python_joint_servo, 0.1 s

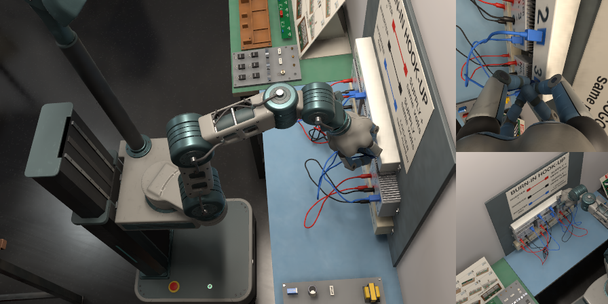R joints 31 -45 -1 91 15 61 39, 643 -29 334, 50 0 -87, 67 -64 39, 0, tips 0 -18 155, 2 0 148, 0 -13 134, -19 0 156. Torso joints 528. Base. Camera 469 -579 1377, -15 48 -87, 99 3 -16
arm.servo_j([0.536, -0.778, -0.018, 1.580, 0.253, 1.058, 0.679])
arm.gripper.move(0.000)
arm.move_thumb(0.000, -0.018, 0.155)
arm.move_index(0.002, 0.000, 0.148)
arm.move_middle(0.000, -0.013, 0.134)
arm.move_ring(-0.019, 0.000, 0.156)
torso.move(0.528)
base.move(0.000, 0.000, 0.000)

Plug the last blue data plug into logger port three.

arm.servo_j([0.533, -0.771, -0.002, 1.564, 0.250, 1.052, 0.679])
arm.move_thumb(0.001, 0.008, 0.138)
arm.move_index(-0.018, 0.000, 0.130)
arm.move_middle(0.000, -0.011, 0.138)
arm.move_ring(0.020, -0.003, 0.127)
